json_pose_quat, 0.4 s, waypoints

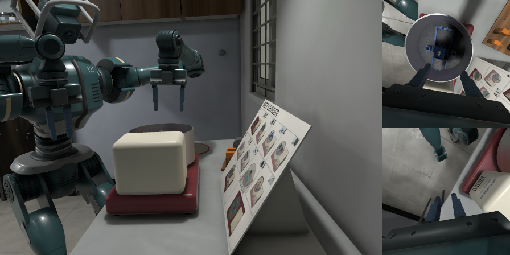R 325 -180 229, -1 1 -100, 26 97 1, 26. L 385 157 252, -3 -5 -100, 83 55 -5, 72. Base. Camera 1026 -546 379, -61 77 -20, 79 61 -5
{"right": {"position": [0.325, -0.180, 0.229], "rotation": [0.004, -0.132, -0.991, -0.004], "gripper": 0.026}, "left": {"position": [0.385, 0.157, 0.252], "rotation": [0.001, -0.471, -0.882, 0.028], "gripper": 0.072}, "base": [0.000, 0.000, 0.000]}

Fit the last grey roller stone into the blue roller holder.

{"right": {"position": [0.325, -0.179, 0.229]}, "left": {"position": [0.400, 0.305, 0.234], "rotation": [0.000, -0.501, -0.865, 0.020], "gripper": 0.075}}
